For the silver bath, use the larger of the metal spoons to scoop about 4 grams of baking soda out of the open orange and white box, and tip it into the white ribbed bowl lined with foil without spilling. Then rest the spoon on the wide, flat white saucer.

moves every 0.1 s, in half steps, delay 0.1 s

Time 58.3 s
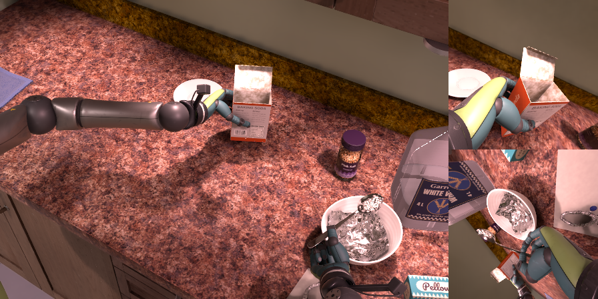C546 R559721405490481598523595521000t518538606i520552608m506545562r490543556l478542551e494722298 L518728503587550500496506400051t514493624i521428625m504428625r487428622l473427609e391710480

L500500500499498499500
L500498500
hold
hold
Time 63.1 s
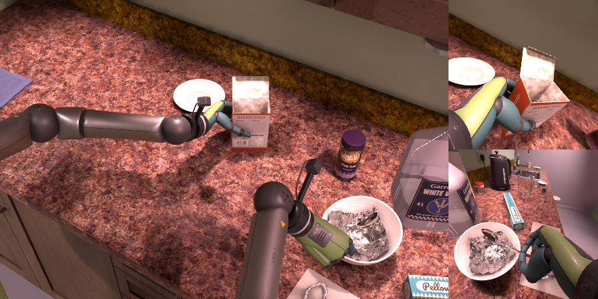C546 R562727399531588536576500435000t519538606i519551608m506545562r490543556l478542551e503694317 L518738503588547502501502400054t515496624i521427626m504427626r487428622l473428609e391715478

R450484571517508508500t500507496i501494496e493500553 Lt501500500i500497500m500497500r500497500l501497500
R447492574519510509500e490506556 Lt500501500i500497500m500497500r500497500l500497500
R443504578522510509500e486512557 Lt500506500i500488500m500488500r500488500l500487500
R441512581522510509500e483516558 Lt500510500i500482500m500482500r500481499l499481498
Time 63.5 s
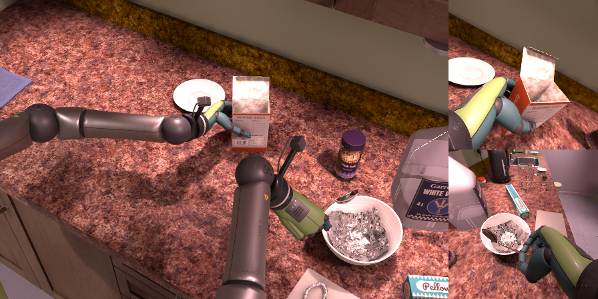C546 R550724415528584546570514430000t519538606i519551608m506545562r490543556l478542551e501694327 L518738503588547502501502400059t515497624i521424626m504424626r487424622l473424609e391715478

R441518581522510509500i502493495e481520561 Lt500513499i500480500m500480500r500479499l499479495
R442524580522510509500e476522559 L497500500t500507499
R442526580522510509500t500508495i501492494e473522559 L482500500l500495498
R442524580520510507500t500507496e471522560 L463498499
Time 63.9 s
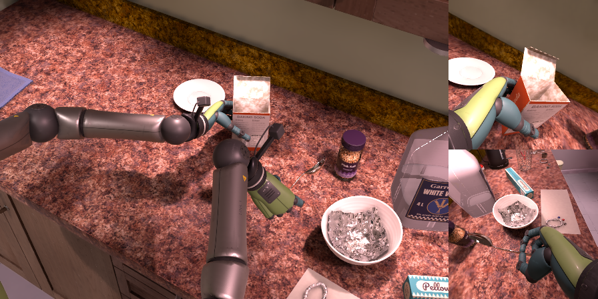C546 R538728433527577557564530429000t519538606i524551608m506545562r490543556l478542551e497698340 L517738503588547502501502400093t515510624i521402626m504402626r487402621l472401605e391715478

R442528580520510507500t501504498i497495497e466522558 L453496498t500498501l500499500
R446532575520510507500t502505498e466522553 L450496498t500497501
R456540560516508506500t502506497i500494496 L449496497t500496501
R467546543512504505500t501508496 L446492497500500503500
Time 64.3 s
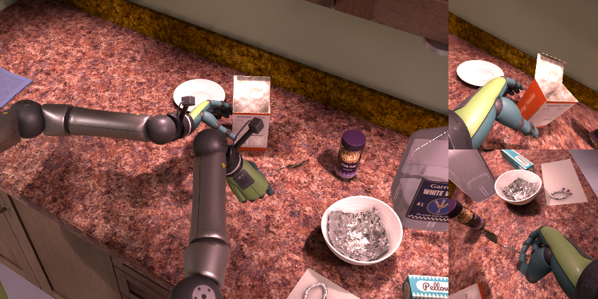C546 R527734449527571565557543430000t519538606i520552608m506545562r490543556l478542551e490702353 L508737503588547503502502400092t515508624i521402626m504402626r487401621l472401605e382715482

R483554522507502504500i501493495 L447486496499496510500
R495560509 L449480491497492516500
R499554501501500499500t501507496 L448474489494490522500
R500542500 L447468487494488527500e488460516
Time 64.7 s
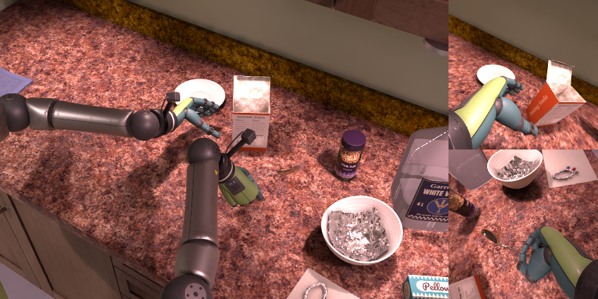C546 R523747455527568569554548431000t519538606i519552608m506545562r490543556l478542551e485709357 L495734502584554505506501400089t515505625i521402626m504402626r487401621l472401605e373713485

R500532500 L447466487493488532500
R500524500 L450468487493488532500
R499514499 L453468487493488529500
L457470488494488524500
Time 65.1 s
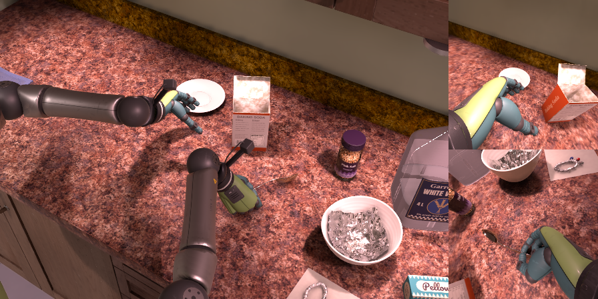C546 R522753455527567569554548431000t519538606i519552608m506545562r490543556l478542551e484713357 L483728499569571510515498401089t515505625i521402626m504402626r487401621l472401605e371705488

Rt500506497i501495497 L467478492495490520500
Ri501494496 L477486496497494516500
Rt501507496 L489492498
Rt500504498i501496497
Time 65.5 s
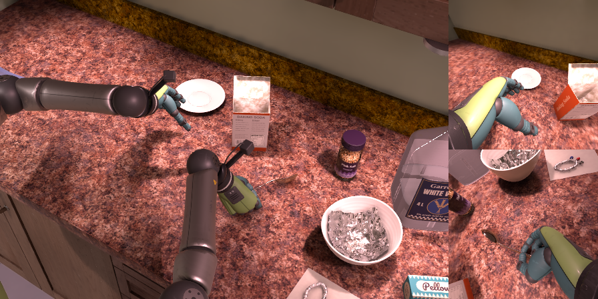C546 R522753455527567569554548431000t519538606i519552608m506545562r490543556l478542551e484713357 L476724498559580511521498402089t515505625i521402626m504402626r487401621l472401605e372701489

Rt500505498i501495497
Rt500506497i501494496
Rt500505498i501495497
Lt500501500i499498500m500506499r500501500
Lt500503499i497496499m500525493r500517499l501508503
Lt501505499i496495499m501546474r501547483l503534503
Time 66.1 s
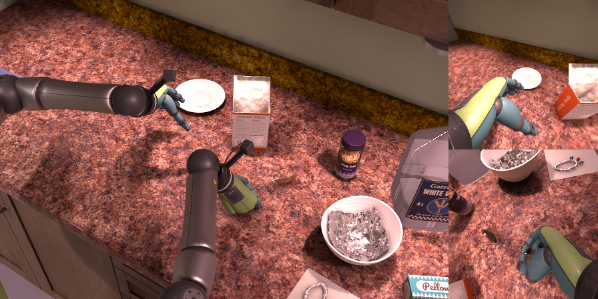C546 R522753455527567569554548431000t518538606i519552608m506545562r490543556l478542551e484713357 L476724497559580511522498402088t515506625i520400626m504406625r487402621l472401605e372701489

Lt501506498i496495498m502544458r502555459l507557482
Lt500504499i497497499m503527458r503537448l505548458
Lr501514466l503524455
Lr501502488l500503471
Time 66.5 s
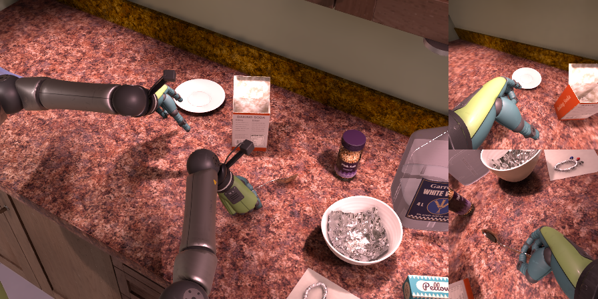C546 R522753455527567569554548431000t518538606i519552608m506545562r490543556l478542551e484713357 L476724497559580511522498402072t515512623i516394624m506455580r490460575l479462579e372701489

Lm500501497r500500498l500500491
Rt500504498i501496498 Lt500498501i500502501r500499496l501499496
Rt500501499i500499499 Lt500492501i500508501r500499496
Rt500499500i500501500 Lt500488501i500511501
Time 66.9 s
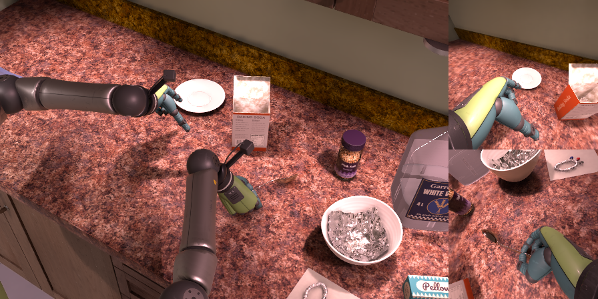C546 R522753455527567569554548431000t518538606i519552608m506545562r490543556l478542551e484713357 L476724497559580511522498402070t515511623i515396624m506456575r490460568l479462561e372701489

Rt500498500i500501500 Lt500487501i500512500
Rt500498500i500502500 Li500513492
Rt500497500i500502500 Li500514485
Rt500495500i499507499m500499502r500499501l500499501 Lt500499497i501512484
